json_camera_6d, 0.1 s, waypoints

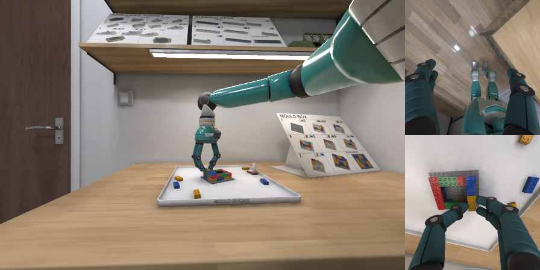R 15 116 489, -1 100 -1, -88 -1 -47, 13, tips 0 -16 146, 12 14 147, -12 14 147. L -377 -59 59, 0 100 0, 70 0 72, 126, tips 0 75 145, 12 -74 147, -12 -74 147. Base. Head -46 0. Camera 161, 0 -100 0
{"right": {"position": [0.015, 0.116, 0.489], "rotation": [0.472, -0.004, -0.882, -0.882, -0.014, -0.472], "gripper": 0.013, "thumb": [0.000, -0.016, 0.146], "index": [0.012, 0.014, 0.147], "middle": [-0.012, 0.014, 0.147]}, "left": {"position": [-0.377, -0.059, 0.059], "rotation": [-0.718, 0.001, 0.696, 0.696, 0.001, 0.718], "gripper": 0.126, "thumb": [0.000, 0.075, 0.145], "index": [0.012, -0.074, 0.147], "middle": [-0.012, -0.074, 0.147]}, "base": [0.000, 0.000, 0.000], "head": [-0.800, -0.001]}

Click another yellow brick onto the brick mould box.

{"right": {"position": [0.015, 0.116, 0.489], "rotation": [0.472, -0.004, -0.882, -0.882, -0.014, -0.472], "gripper": 0.016, "thumb": [0.000, -0.018, 0.146], "index": [0.012, 0.016, 0.147], "middle": [-0.012, 0.016, 0.147]}, "left": {"position": [-0.377, -0.059, 0.060], "rotation": [-0.718, 0.001, 0.696, 0.696, 0.000, 0.718], "gripper": 0.126, "thumb": [0.000, 0.075, 0.145], "index": [0.012, -0.074, 0.147], "middle": [-0.012, -0.074, 0.147]}, "base": [0.000, 0.000, 0.000], "head": [-0.798, -0.001]}
